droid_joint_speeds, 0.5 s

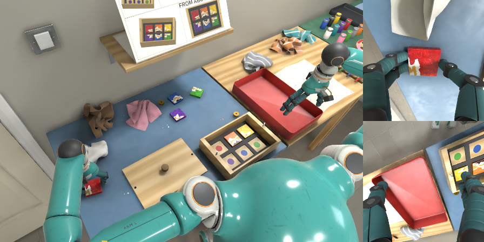R joints 152 99 -82 128 127 -104 -25, 351 -264 197, 0 0 -100, 0 100 0, 126, tips 0 -75 146, 12 74 147, -12 74 147. L joints 130 138 -103 116 -82 87 -81, 310 548 20, 0 0 -100, 8 -100 0, 52, tips 0 35 146, 12 -34 147, -12 -34 147. Torso joints 314. Base. Camera -121 359 862, 60 -19 -78, -26 -97 3

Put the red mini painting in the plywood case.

[0.00, 0.00, 0.00, 0.00, 0.00, 0.00, 0.00, 0.00, 0.000, 0.000, 0.000, 0.000, 0.000, 0.000, 0.000, 0.000, 0.000, -0.01, -0.01, 0.11, 0.00, 0.05, 0.11, 0.08, 0.71, 0.000, -0.006, -0.001, 0.000, 0.007, -0.001, 0.000, 0.007, -0.001, 0.000, 0.000, 0.000, 0.000]
